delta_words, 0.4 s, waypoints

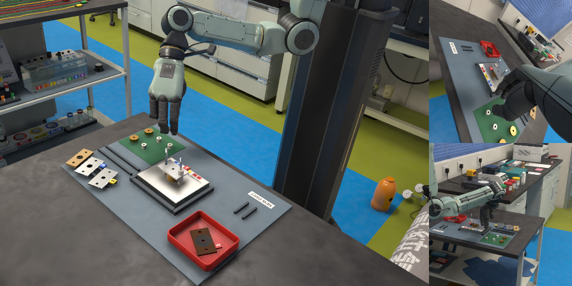R -70 547 891, 0 100 -1, -14 -1 -99, 25, tips 20 34 148, 30 78 150, 8 78 150, -13 48 80. Base. Camera 641, 4 56 83, 100 -8 0

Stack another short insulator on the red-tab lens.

R left 4 down 43 away 18 tipaway 1 close 1t500500500i500500500m500500500r500500500 B500500500
